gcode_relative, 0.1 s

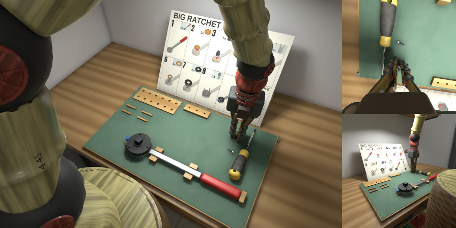R 498 -183 33, -1 0 -100, -18 98 1, 7. Camera 18 -244 654, 56 35 -75, 47 -88 -6

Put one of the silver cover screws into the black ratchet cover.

G91 G1 X-14.1 Y4.0 Z8.7 A0.0 B0.4 C-1.0 S0.4
